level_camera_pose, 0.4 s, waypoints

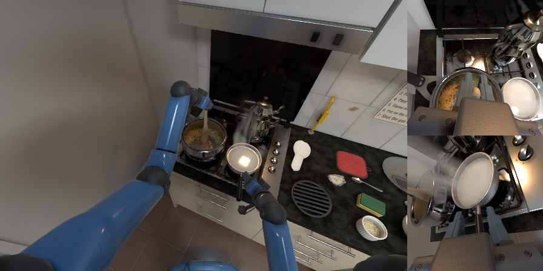R 197 710 356, -8 57 82, 76 56 -32, 42. L 21 546 644, 45 72 53, 77 0 -64, 14. Base. Head 0 50. Camera 911, 0 77 64, 100 0 0
R549678339492557582576556468042 L505636411545572553577500436014 B500500500 E500500

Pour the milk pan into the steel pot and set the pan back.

L497636415545572553577500436000 E501500
